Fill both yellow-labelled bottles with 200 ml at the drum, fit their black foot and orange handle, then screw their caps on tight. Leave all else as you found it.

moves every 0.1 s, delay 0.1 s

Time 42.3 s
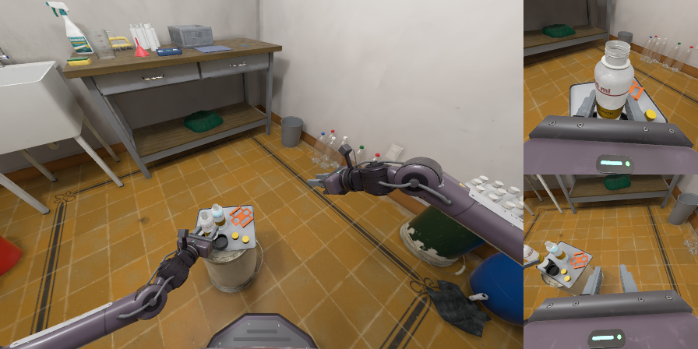C544 R547613359453564561579500561032e627575259 L453658339522539589597500476048e383597234

L554492505500509500500
L553492504500509500500
L553492504500509500500
L553492504500510500500
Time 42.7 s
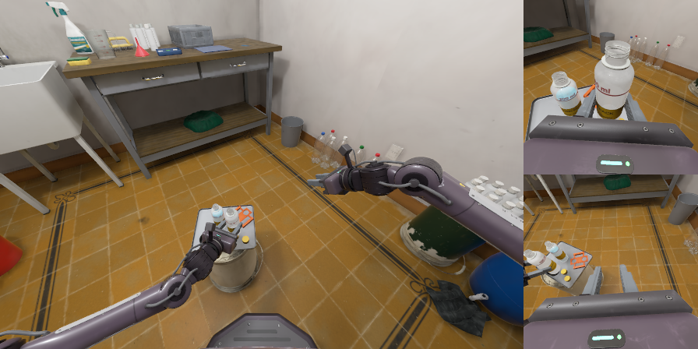C544 R547613359453564561579500561032e626575259 L477655341534539586593500464048e392607239

L552492507500510500500
L551495510500509500500
L549498517500509500500
L545502524500509500500
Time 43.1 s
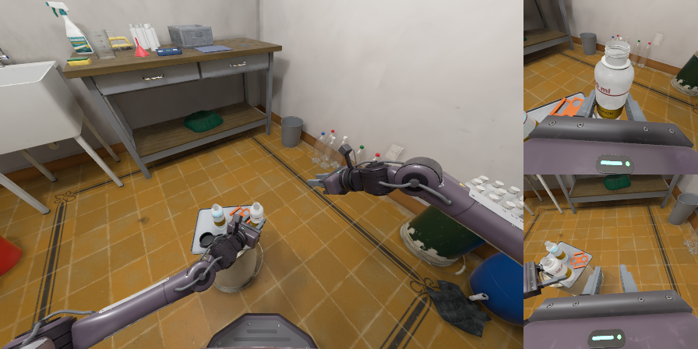C544 R547613359453564561579500561032e626575259 L501653346545539580587500451048e403615248

L538506530500509499500
L532508532500509499500
L524507527500507500500
L516505519499504500500e520501516
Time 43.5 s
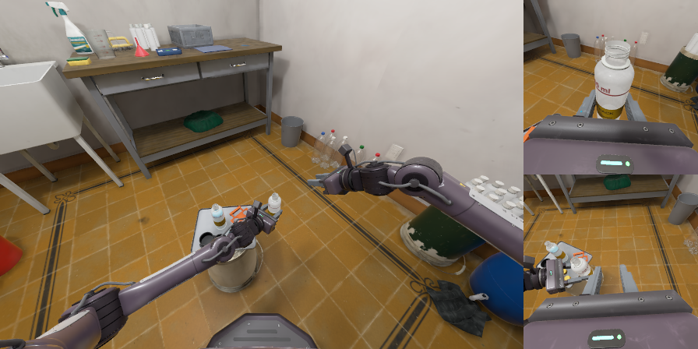C544 R547613358453564561579500561032e626575258 L517655359556538574580500440048e416618261

L507502509499502500500
L501500502500501500500
hold
hold
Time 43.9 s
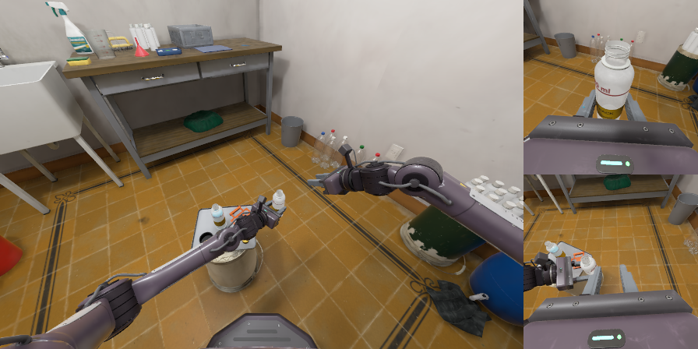C544 R547613358453564561579500561032e626575258 L520656363558539572578500437048e421618265

hold
hold
hold
L498499500
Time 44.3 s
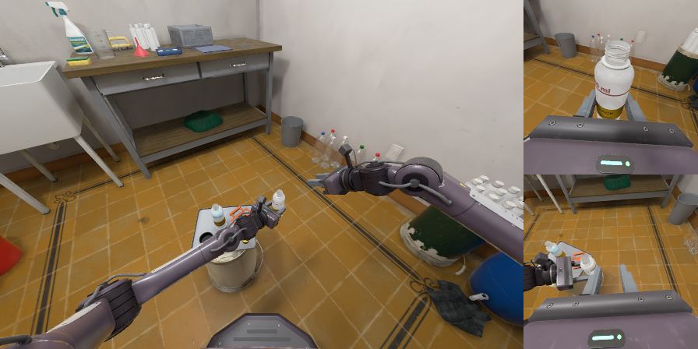C544 R547613358453564561579500561032e626575258 L520657363558539572578500437048e421618265

hold
L499499499
hold
hold
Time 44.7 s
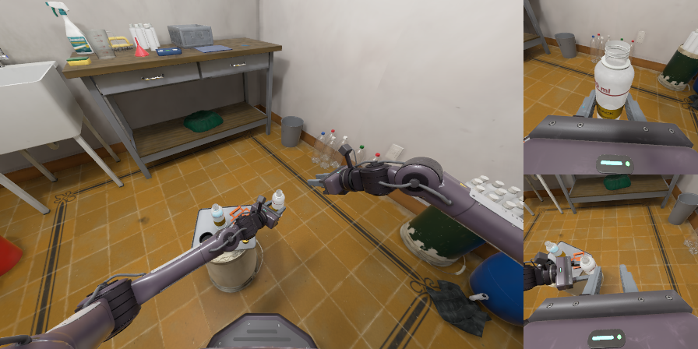C544 R547613358453564561579500561032e626575258 L520657363558539572578500437048e421618265

B501499498
B505497492
B511495484
B518492475
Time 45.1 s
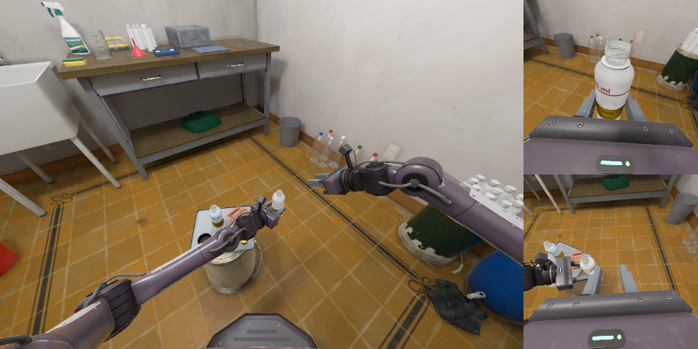C544 R547613359453564561579500561032e626575259 L520656363558539572578500437048e420618265

B523488467
B528485460
B533482453
B537480446
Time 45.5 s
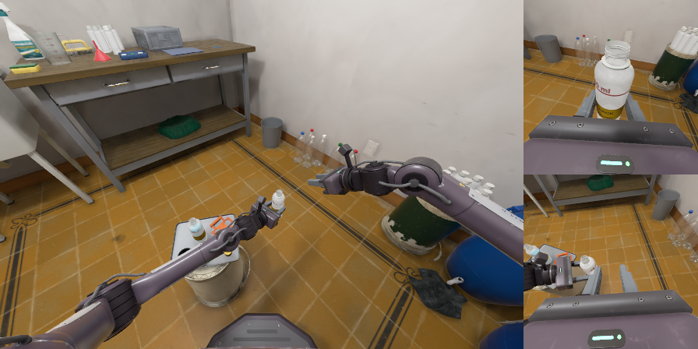C544 R547613359453564561579500561032e625575259 L520657363558539572578500437048e419618262

B540478439
B544476434
B547473430
B549472426
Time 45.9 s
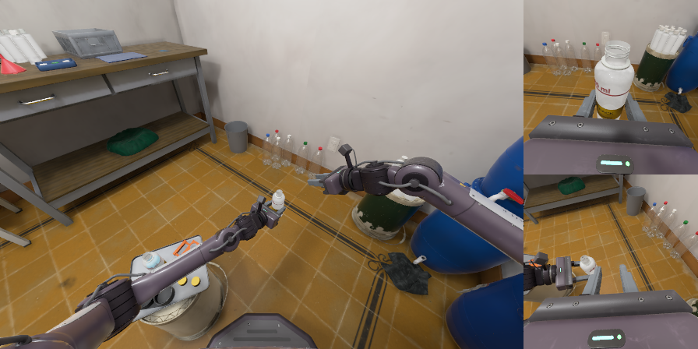C544 R547613359453564561579500561032e624575259 L520656363558539572578500437048e418618260

B551471423
B553470421
B554469420
B553469420
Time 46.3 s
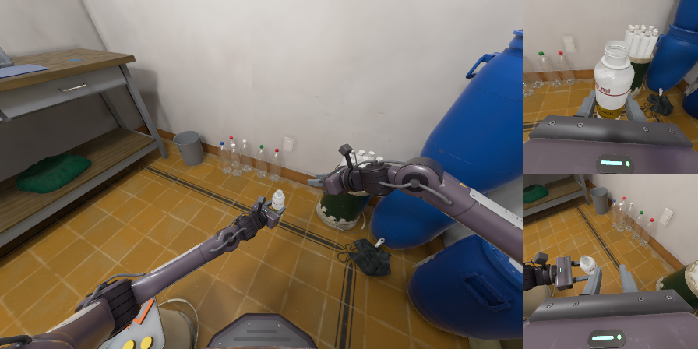C544 R547613358453564561579500561032e624575259 L520657363558539572578500437048e418618259

B553469420
B552470421
B551471424
B549472427
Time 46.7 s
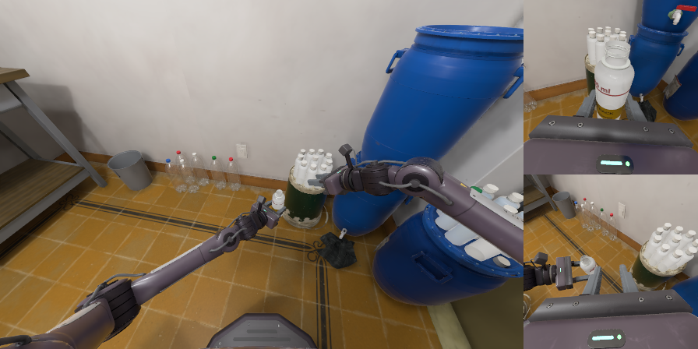C544 R547613358453564561579500561032e624575259 L520657363558539572578500437048e418618259

B546474431
B542476436
B539479442
B535481449
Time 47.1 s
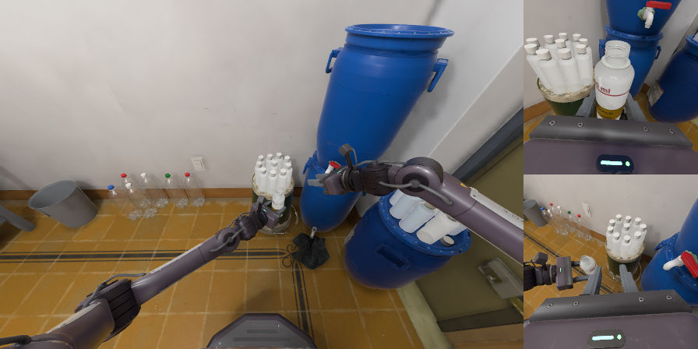C544 R547613358453564561579500561032e624574258 L520657363558539572578500437048e418618261

B530484455
B525487462
B521490470
B515492479
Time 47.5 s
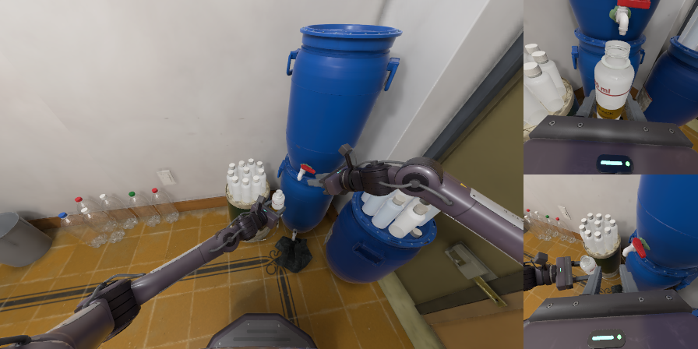C544 R546613358453564561579500561032e625575258 L520657363558539572578500437048e419618263

B509495487
hold
hold
hold
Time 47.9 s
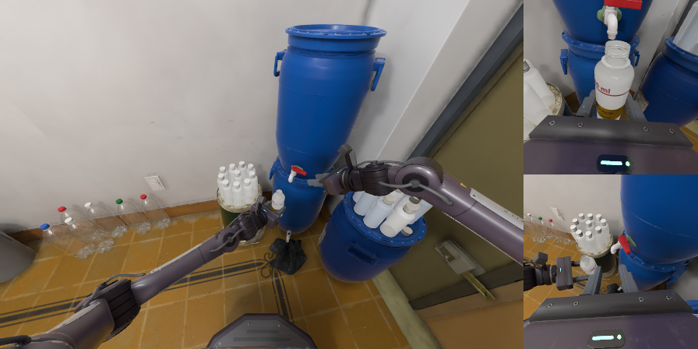C544 R546613358453564561579500561032e626575258 L519657363558539572578500437048e420618265

hold
hold
hold
hold
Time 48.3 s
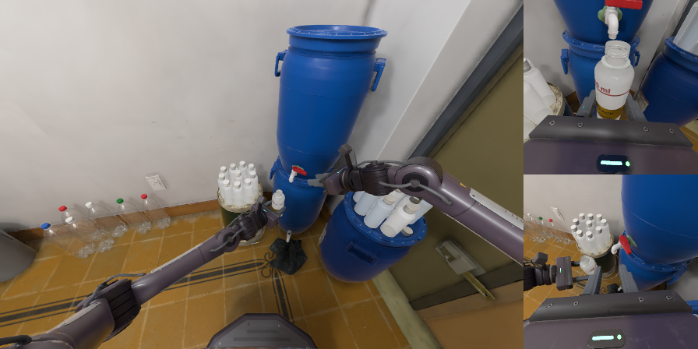C544 R547613358453564561579500561032e626575258 L520657363558539572578500437048e421618265

R501503508 L504504506
R504509519500501500500 L510509515
R506516531 L517514524
R505519537500502500500 L521515530
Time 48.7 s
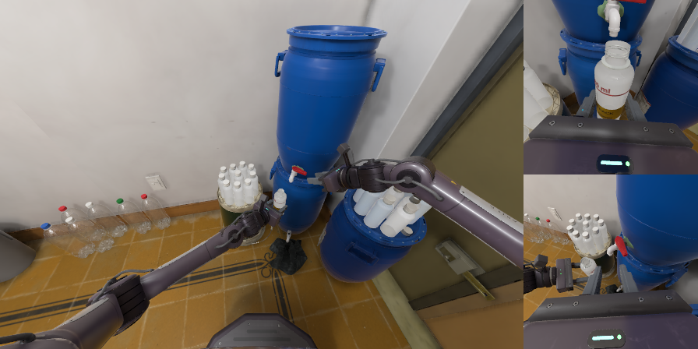C544 R548616364453564561580500561032e625577261 L523660368558539572578500437048e424618268

R499521535 L523511530
R493521530 L522505527
R492516520 L516500519
R493509510 L509498512
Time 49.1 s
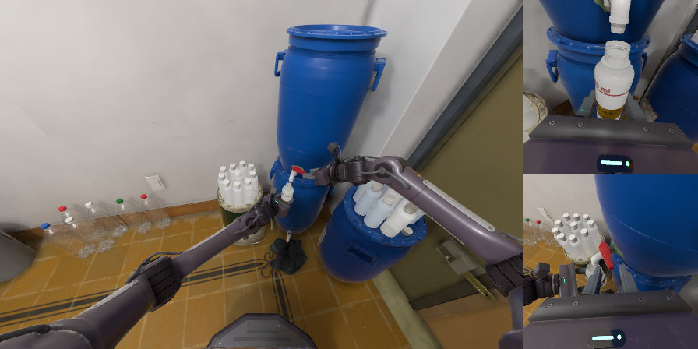C544 R547626379454564561580501560032e617583270 L533664380558539572578500437048e440615277

R496503503 L503498505
R498500500
hold
hold
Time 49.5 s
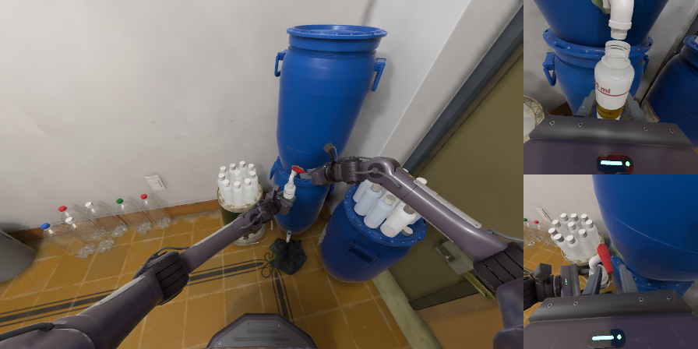C544 R546627381454564562580500559032e615585273 L534664383558539572578500437048e445614279

hold
hold
hold
L500498499
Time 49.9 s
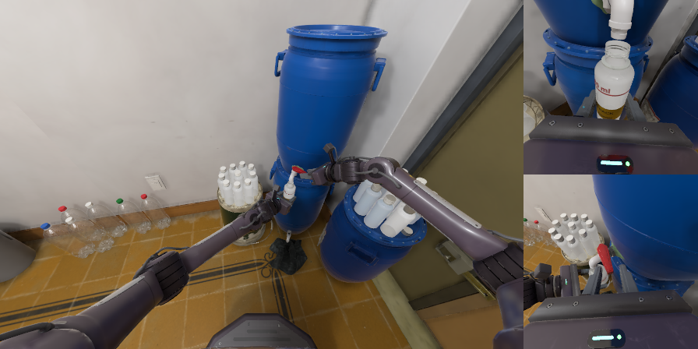C544 R545627381454564562580500559032e615585273 L534664383558539572578500437048e445614279

hold
hold
hold
R497499499 L498497498
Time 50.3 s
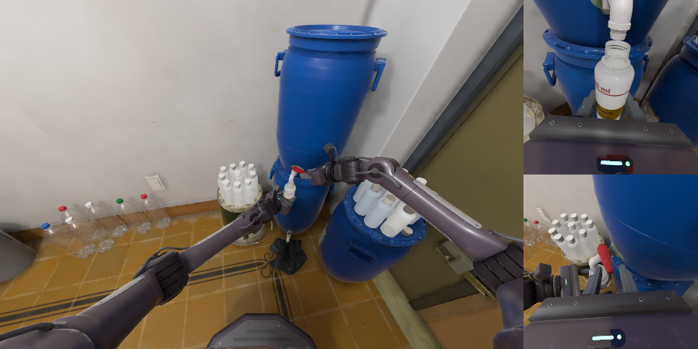C544 R545627381454564562580500559032e615585273 L534664383558539572578500437048e445614279

R494498498 L497495498
R493498496 L497493498
R493499495500502500500 L499492499
R493499494500507500500 L500493499
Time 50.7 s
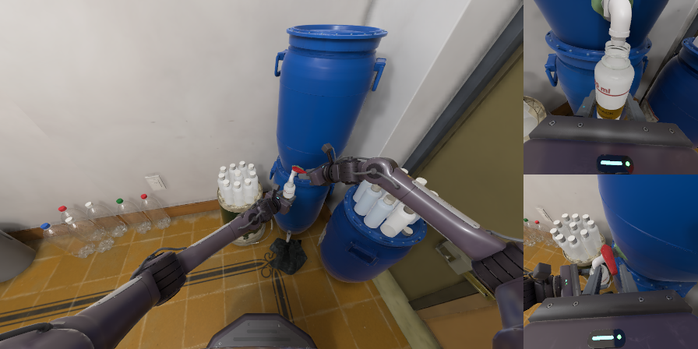C544 R543627380455564562581500559032e614585273 L534662382558539572578500437048e443614279

R492499492500511500500 L500492500
R488499490500512500500
R487499491500512500500
R486499493500512500500
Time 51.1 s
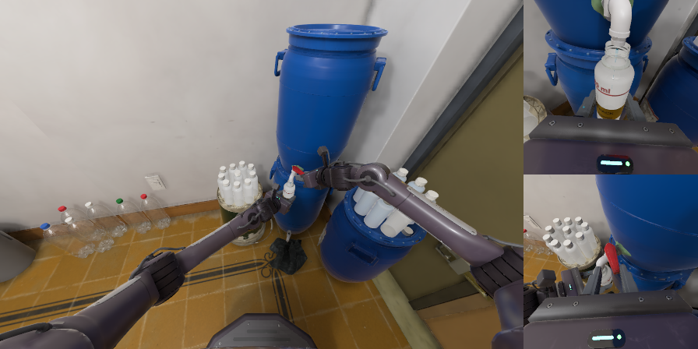C544 R540627377466564568589500545032e614587271 L533662381557540571578500437048e442614279

R485499494500512500500
R483499495500511500500
R483499497500510500500
R488499498501506501500
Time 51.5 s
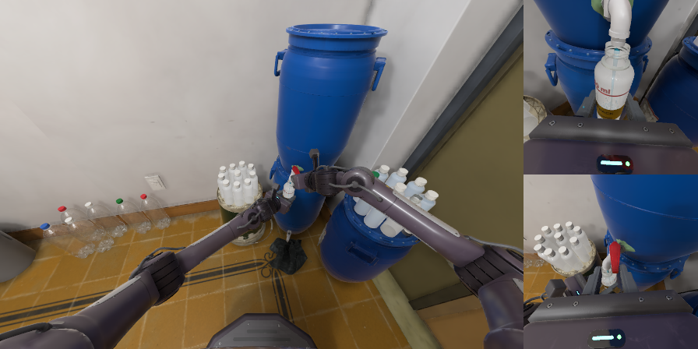C544 R536627375480565574596499527033e610590274 L533662382557540571578500437048e442614279

hold
hold
R496498499500499500500
hold
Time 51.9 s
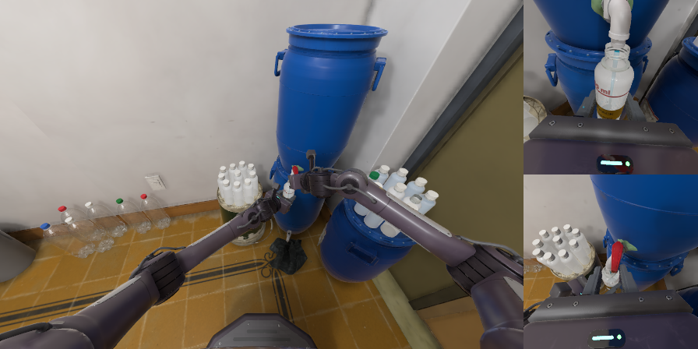C544 R534627375483564575597500523032e608592275 L533662382558540571578500437049e442614279

hold
hold
hold
R500499501
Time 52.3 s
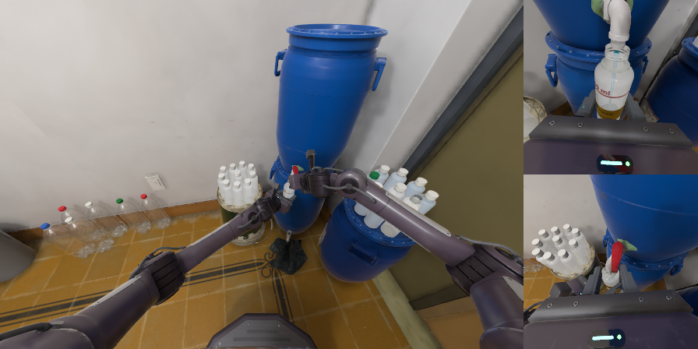C544 R534627375483564575597499523032e608592275 L533662382558540571578500437048e442613279

R504499502
R506499503500499500500
R507498502
R505498501
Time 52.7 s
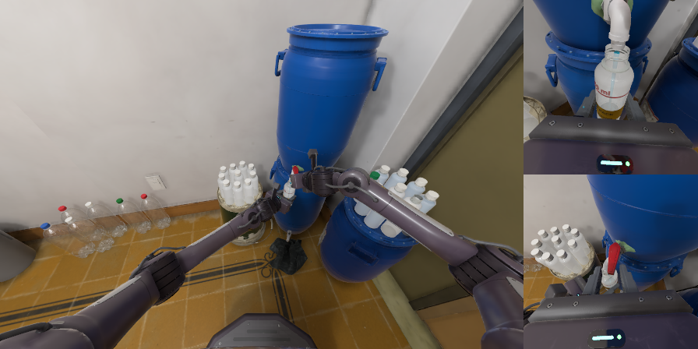C544 R536627376482564574597500524032e609591274 L534662382558540571578500437048e442613279

R502498501
hold
hold
hold
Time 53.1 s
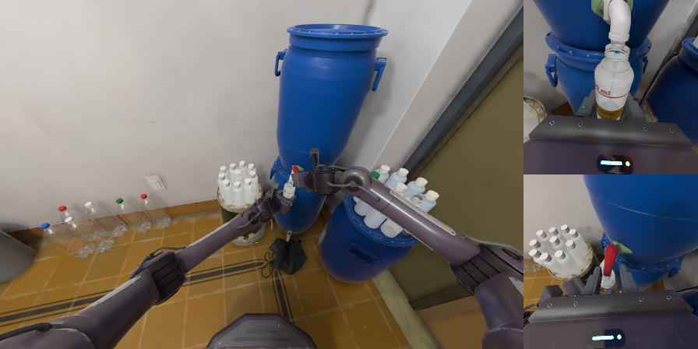C544 R538627377482564574597500524032e609591274 L534662382558540571578500437048e442613279

hold
hold
R499498498
hold
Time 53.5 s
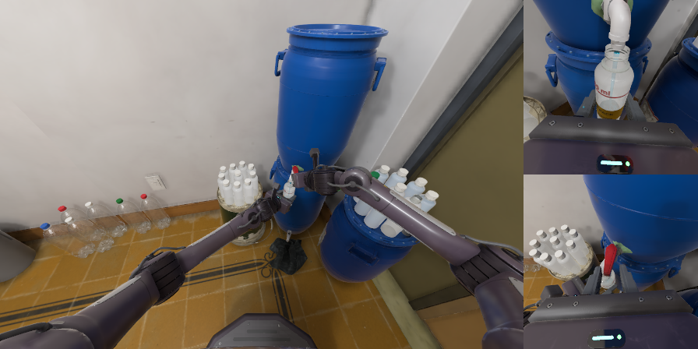C544 R537627377482564574597500524032e609591274 L534662382558540571578500437048e442613279

hold
hold
hold
hold
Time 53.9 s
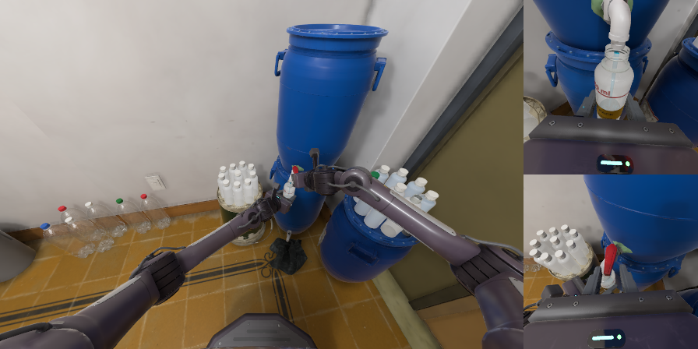C544 R537627377482564574597500524032e609591274 L534662382558540571578500437048e442613279

hold
hold
hold
hold
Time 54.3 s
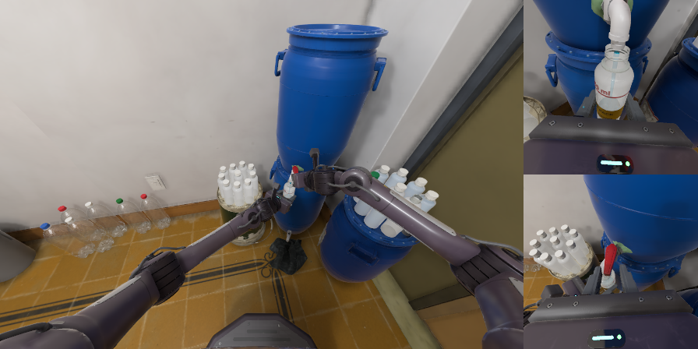C544 R537627377482564574597500524032e609591274 L534662382558540571578500437048e442613279

hold
hold
hold
hold
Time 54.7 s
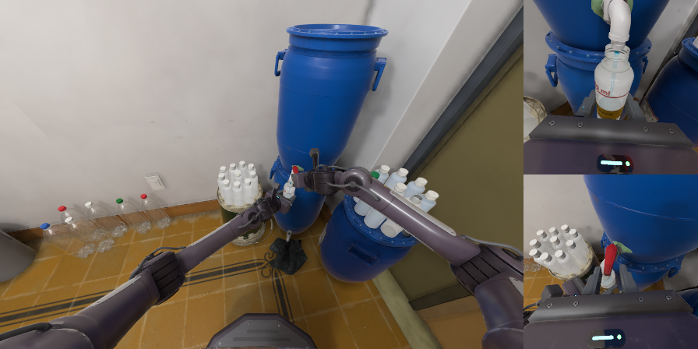C544 R537627377482564574597500524032e609591274 L534662382558540571578500437048e442613279

hold
hold
hold
hold
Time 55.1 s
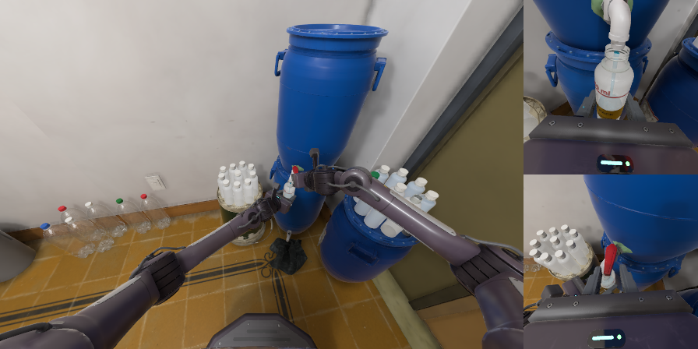C544 R537627377482564574597500524032e609591274 L534662382558540571578500437048e442613279

hold
hold
hold
hold
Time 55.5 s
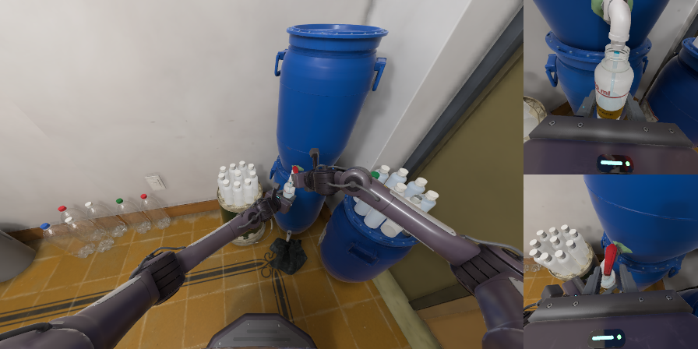C544 R537627377482564574597500524032e609591274 L534662382558540571578500437048e442613279

hold
hold
hold
hold
